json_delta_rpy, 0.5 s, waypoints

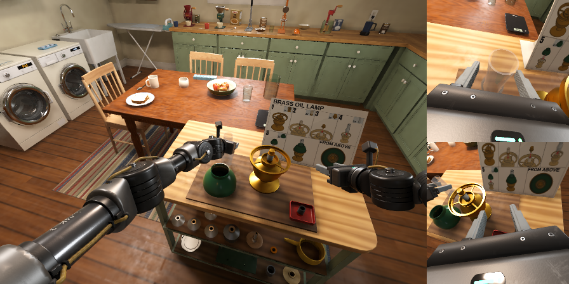R 571 -361 249, 82 10 -57, 12 -99 0, 50. L 814 -48 139, 78 -33 -53, -38 -92 0, 75. Camera 135 2 726, 76 2 -65, 2 -100 0

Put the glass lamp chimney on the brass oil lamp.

{"right": {"position": {"x": 0.5, "y": 0.1, "z": -0.2}}, "left": {"position": {"x": -0.3, "y": -0.4, "z": -0.2}, "rotation": {"roll": 0.0, "pitch": -0.1, "yaw": -0.3}, "grip": 0.38}}
